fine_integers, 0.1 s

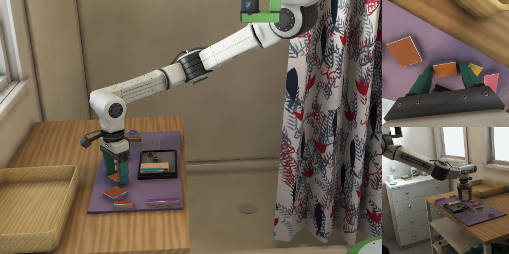R 850 133 33, 0 0 -100, 74 -67 0, 67. Base. Camera 380 1523 792, 15 -91 -39, -99 -15 -4
84995,13340,3260,28654,12795,14,6734,0,0,0

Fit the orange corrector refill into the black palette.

84999,13363,3232,28656,12797,11,6134,-1,-1,2
